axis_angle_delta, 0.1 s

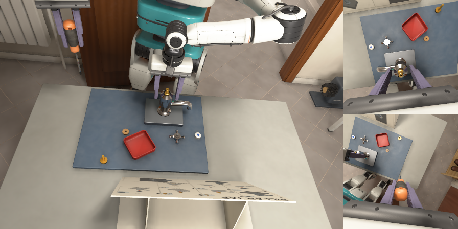R 475 -194 310, 0 0 -100, 49 -87 0, 32. L 408 99 124, 0 0 -100, 29 -96 0, 64. Base. Camera 1007 203 811, -60 -7 -79, -28 95 12

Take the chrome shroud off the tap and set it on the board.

right position: 0.0 0.0 0.0; gripper: 0.0
left rotation: -0.32 0.17 -0.93 0.3; gripper: 2.4
